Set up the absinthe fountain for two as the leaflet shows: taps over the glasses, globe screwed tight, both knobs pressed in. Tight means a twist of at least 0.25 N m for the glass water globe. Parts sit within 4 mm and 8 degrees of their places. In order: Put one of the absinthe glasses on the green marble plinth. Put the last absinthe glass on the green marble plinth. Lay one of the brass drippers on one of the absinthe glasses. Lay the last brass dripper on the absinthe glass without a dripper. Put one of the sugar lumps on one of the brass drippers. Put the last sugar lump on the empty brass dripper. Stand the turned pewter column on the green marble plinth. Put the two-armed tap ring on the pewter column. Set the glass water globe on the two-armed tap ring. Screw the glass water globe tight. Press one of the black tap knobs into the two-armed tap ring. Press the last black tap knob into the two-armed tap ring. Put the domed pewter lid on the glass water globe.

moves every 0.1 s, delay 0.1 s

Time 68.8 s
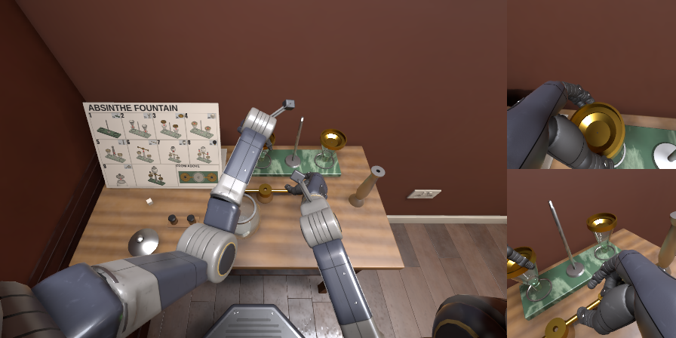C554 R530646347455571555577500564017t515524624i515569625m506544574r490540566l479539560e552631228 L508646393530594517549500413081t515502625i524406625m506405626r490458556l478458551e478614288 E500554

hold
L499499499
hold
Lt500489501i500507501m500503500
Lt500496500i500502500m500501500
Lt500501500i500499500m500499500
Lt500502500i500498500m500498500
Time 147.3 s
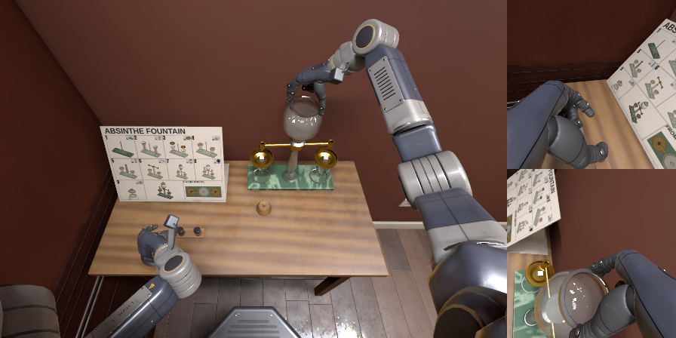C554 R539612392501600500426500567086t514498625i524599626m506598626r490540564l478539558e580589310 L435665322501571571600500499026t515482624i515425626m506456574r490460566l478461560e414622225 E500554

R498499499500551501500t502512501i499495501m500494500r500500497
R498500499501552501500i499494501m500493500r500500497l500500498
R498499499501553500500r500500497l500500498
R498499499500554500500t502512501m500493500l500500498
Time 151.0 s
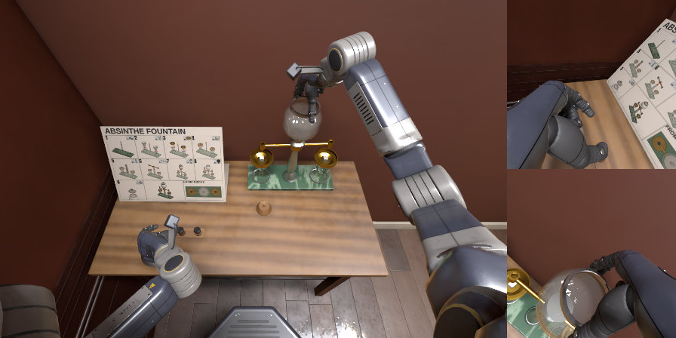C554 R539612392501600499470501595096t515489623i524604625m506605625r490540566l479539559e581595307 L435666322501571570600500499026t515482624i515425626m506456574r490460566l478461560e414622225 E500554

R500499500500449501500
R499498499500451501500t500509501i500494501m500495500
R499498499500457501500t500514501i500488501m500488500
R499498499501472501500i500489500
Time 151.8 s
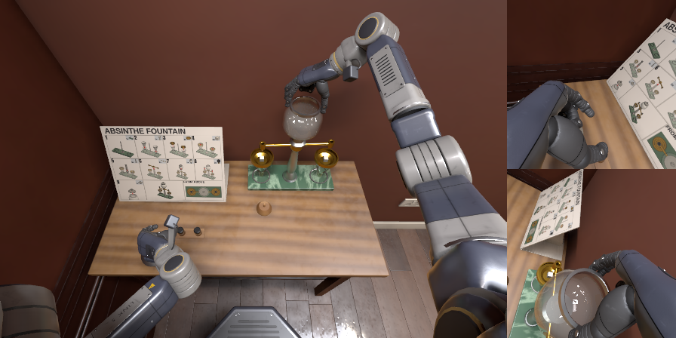C554 R539612392501600499410501544087t514497624i524599626m506599626r490540566l479539559e579585312 L435665321501571570600500499026t515482624i515425626m506456574r490460566l478461560e415622224 E500554

R499500498500551500500r500500497
R498500499500551500500t502513501i499491501m500491500r500500497l501501498
R498500499500552500500r500500497l501500498
R499500499500553500500r500500497l500500498
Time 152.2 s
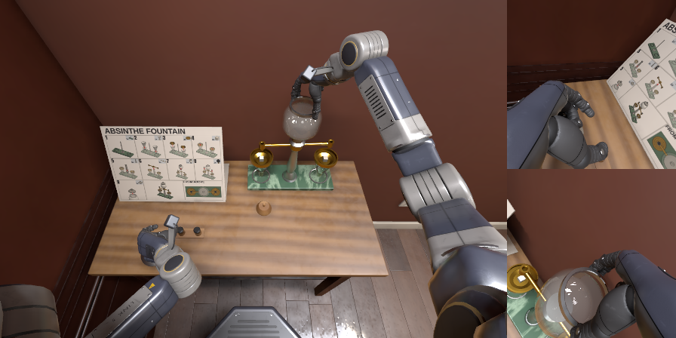C554 R539612392500600499466501594083t514500625i524598626m506598625r490540562l479540556e582594307 L435665322501571570600500499026t515482624i515425626m506456574r490460566l478461560e414622225 E500554

R499500499500553499500r500500497l500500498e476493514
R499499499500554499500
R500499499500554499500m500493500r500501498l500501498
R500499499500553499500
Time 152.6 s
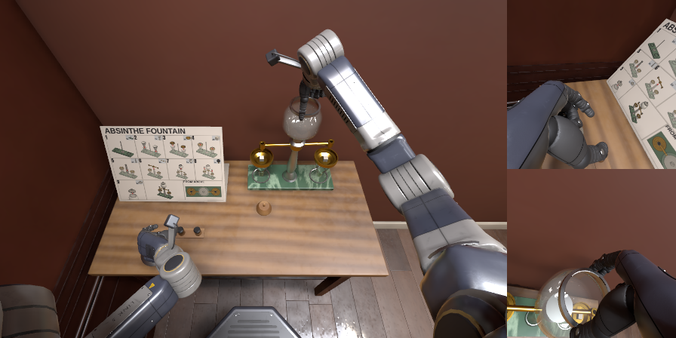C554 R539612392499600500545501589083t514499625i524597626m506597625r491540559l479540553e572592312 L435665322501571571600500499026t515482624i515425626m506456574r490460566l478461560e414622225 E500554

R500499499500549499500
R500499499499544499500i500494501r499501499l500501499e458469514
R500499499499537499500t501508501i500497501m500496500r500501499
R501499498499528499500t501501500i500499500m500499500r500500501l500500501
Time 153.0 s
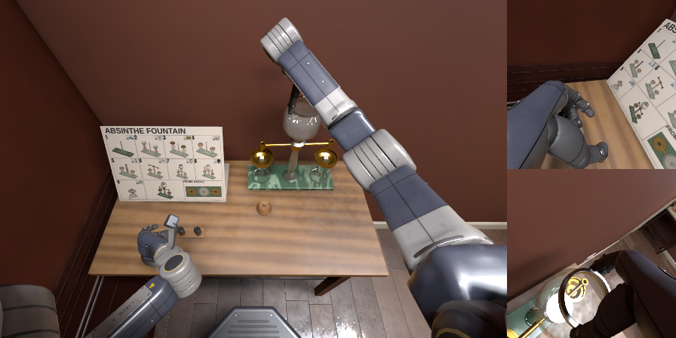C554 R539612393499600500594501535083t514499625i524597626m506597625r490541557l479541552e554582319 L435665322501571571600500499026t515482624i515425626m506456574r490460566l478461560e415622225 E500554

R501499498500514500500t501499500i500501500m500501500r500499501l500499501
R501499498500497500500t501497500i500503500m500503500
R501500498500481500500t501496500m500504500
R501500498500467500500t501494499i500505499m500506500r500500501l501500501
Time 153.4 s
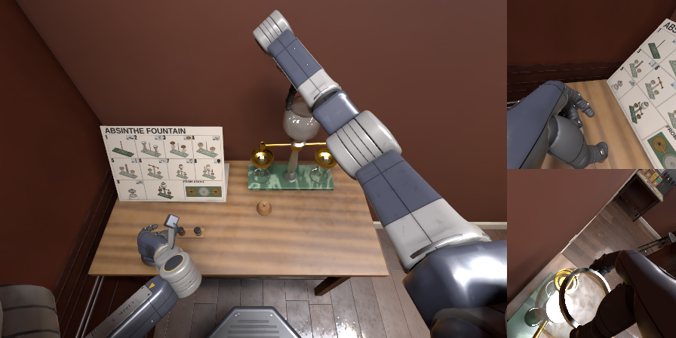C554 R539612393499600500599500514088t514496624i524599625m506599625r490540558l478541553e548577320 L435665322501571570600500499026t515482624i515425626m506456574r490460566l478461560e415622225 E500554

R501500498500459500500t501495499r500500504l500500503
R501500498500453500500m501503500r500499504e543524486
R501500498500449500500t500498500l500500503
R501499498500447500500r500500502
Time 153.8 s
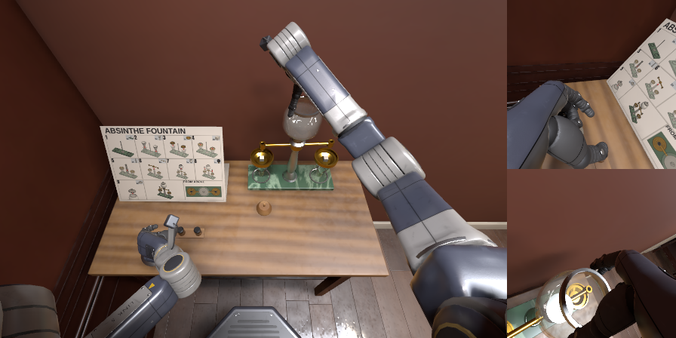C554 R539612393500600500573500568096t515491624i524604625m506605625r490540561l478540555e564589315 L435665322501571570600500499026t515482624i515425626m506456574r490460566l478461560e415622225 E500554

R500499498500446501500t500499500r500500502l500500502e535512483
R500499499500446501500r500500502
R500499499500447501500r500500502l500500502
R500499499500448501500r500501502l501499502
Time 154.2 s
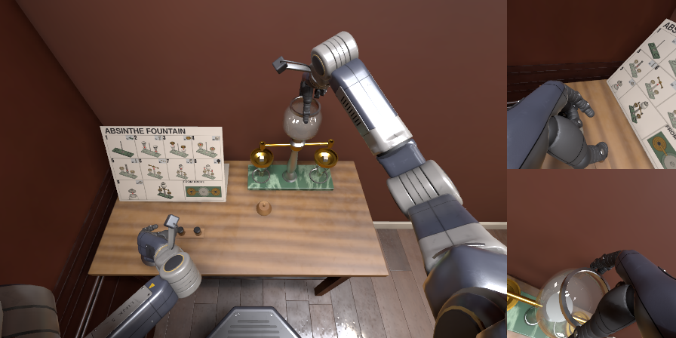C554 R539612392501600499500501600096t515489623i524604625m507605625r490539564l478540557e579594308 L435665322501571570600500499026t515482624i515425626m506456574r490460566l478461560e414622225 E500554

R501499500500449501500r500501502
R501498500500449501500
R500498500500449502500t500501501i500498501m500498500
R499499499500454502500t500509501i500487501m500490500
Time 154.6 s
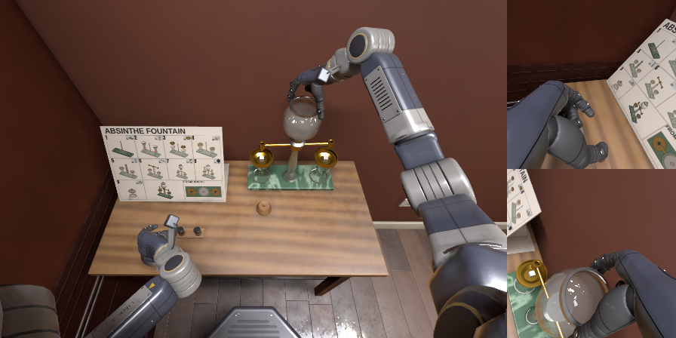C554 R539612392501600499429501570096t515489623i524604625m507605625r490540566l479540559e582590309 L435665322501571570600500499026t515482624i515425626m506456574r490460566l478461560e414622225 E500554

R499499499501461501500t500512501i500486501m500488500
R499498498501475500500t500513501m500489500
R500498498501490500500t500504502i500503500m500502500
Rt500510503i499501502m500501501r500500497l500500498
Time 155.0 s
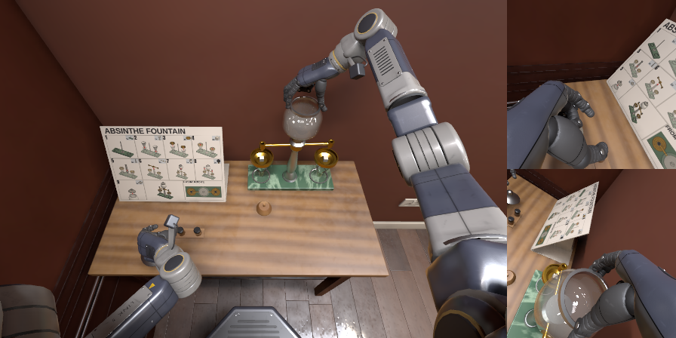C554 R539612392500600500402500521088t515493624i524595625m507596625r490540566l479540559e574577316 L435665321501571570600500499026t515482624i515425626m506456574r490460566l478461560e415622224 E500554

Rt500513502i499497502m500498500
R500499498500501500500m500496500r500500497l501500497
R499500498499511499500i500494501m500494500r500500497
R499500498500526499500t501511501i500494500l501500498e520524486
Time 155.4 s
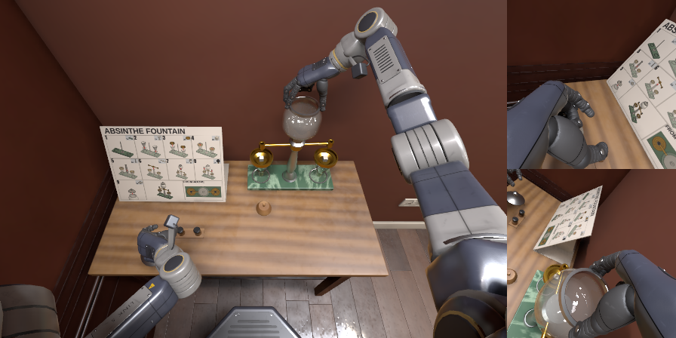C554 R539612393499600500402499519086t514497626i523598626m506598626r490540563l479540557e573577317 L435665321501571571600500499026t515482624i515425626m506456574r490460566l478461560e414622225 E500554

R499499498500539500500r500500497l500500498
R499499497500547500500t501512501r500500497l500500498
R499499497500550500500e504528484
R498498498500551500500i499494501m500493500r500501497l500501498
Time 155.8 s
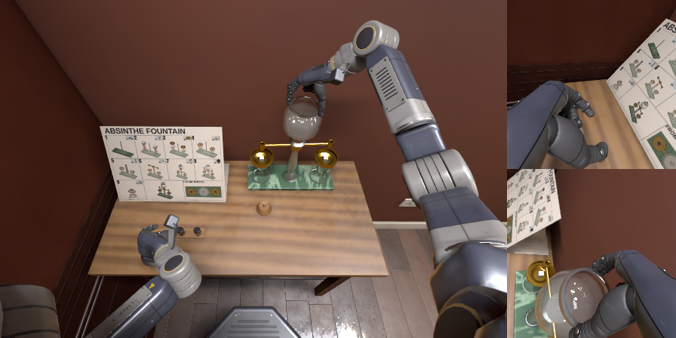C554 R539613392500600500426500567084t514498625i524597626m507597626r491540560l479540554e582589309 L435665321501571570600500499026t515482624i515425626m506456574r490460566l478461560e414622225 E500554

R498498498500552500500
R498498498499553499500
R498498498499553499500t503511501i500493501r499501499l500501498
R498498498500553499500
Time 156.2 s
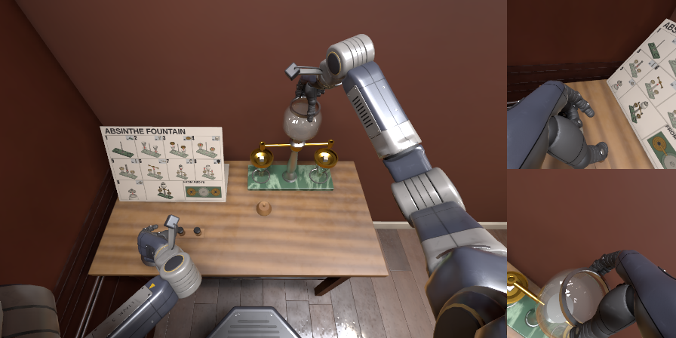C554 R539613392499600500496500600084t514499625i523598626m506598625r491541557l479541552e578596307 L435666321501571570600500499026t515482624i515425626m506456574r490460566l478461560e414622225 E500554

R498498498499554499500
R498498498499554499500r500502499
R498498499499551499500
R498498499499546500500
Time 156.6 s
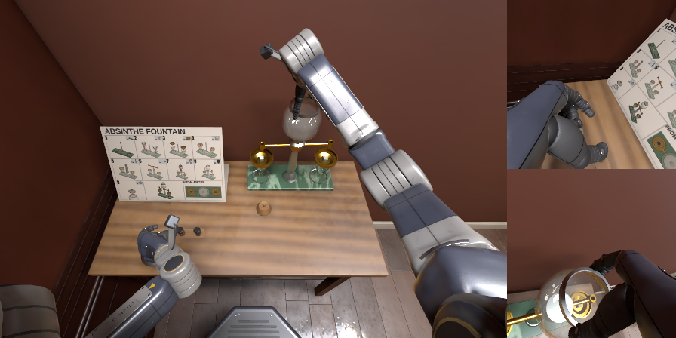C554 R539613392499600500570500571084t516499625i524597626m507598625r490542556l478541551e563591314 L435666321501571570600500499026t515482624i515425626m506456574r490460566l478461560e414622225 E500554

R498498498499542500500t501509501i499495501m500494500
R498498498499533500500t501503500i500498500m500498500
R498498498499521500500t500499500i500501500m500501500
R499497497499505500500t500498500i500502500m500502500
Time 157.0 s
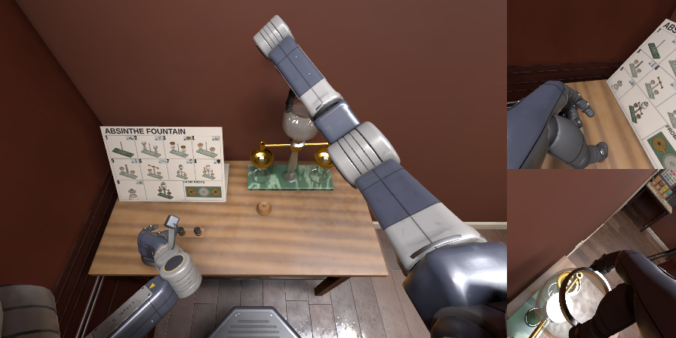C554 R539613393500600500598500517085t515498625i524598625m506598625r490543556l478542551e547579319 L435666322501571570600500499026t515482624i515425626m506456574r490460566l478461560e414622225 E500554

R499497497500489500500t501496500m500503500
R500499497500473500500t501496500i500500501m500503500e530522496
R501500497499462500500t500495499i500502500m500504500r500498503l500499501
R501500498499456500500t500496499i500503499r500499503l500498505
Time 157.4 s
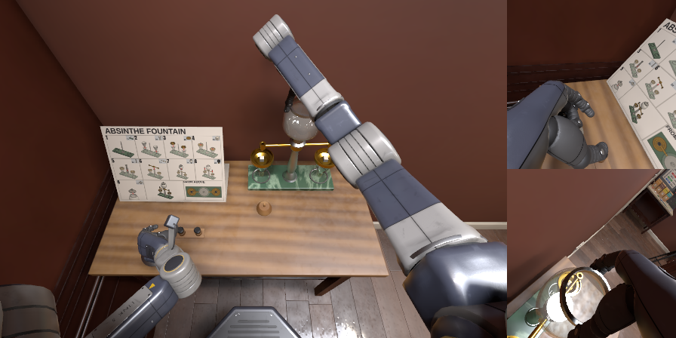C554 R539612392500600501595500530093t515494625i524602625m506602625r490543556l478542551e551582318 L435666322501571570600500499026t515482624i515425626m506456574r490460566l478461560e415622225 E500554

R501499498500451501500i500502499r500498506l500499504
R501499498500447501500t500498499i501503499l500499503
R500499498500446500500i501504499l501499505
R500499498500447500500r500500502e532509485
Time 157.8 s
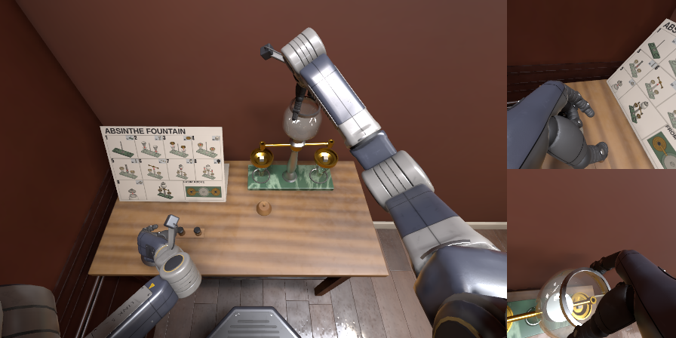C554 R539612392500600499550501587096t515490624i523603625m506605625r490541562l478540555e569594312 L435665322501571570600500499026t515482624i515425626m506456574r490460566l478461560e414622225 E500554

R501499499500447501500t500499500i500502499r500500502
R502499499500447501500i500499500r500500502
R502499500500448501500r500500502
R501499500500449501500
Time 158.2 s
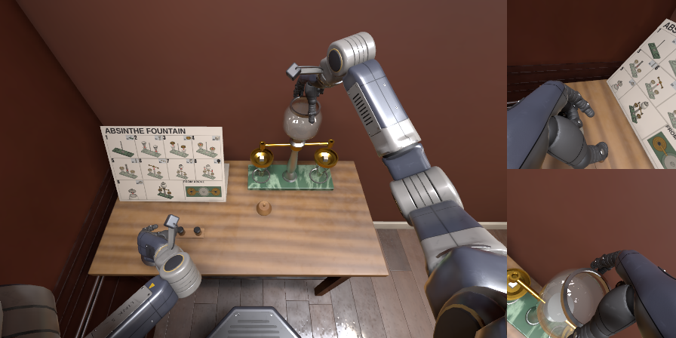C554 R539612392501600499470501595096t515489623i524605624m506605625r490541564l479539559e580596307 L435665322501571571600500499026t515482624i515425626m506456574r490460566l478461560e414622225 E500554

R500499500500449501500
R500499500500451501500t500505501i500491501m500494500
R500498500501457501500t500511501i500486501m500488500
R499498499501472501500t500513500m500488500
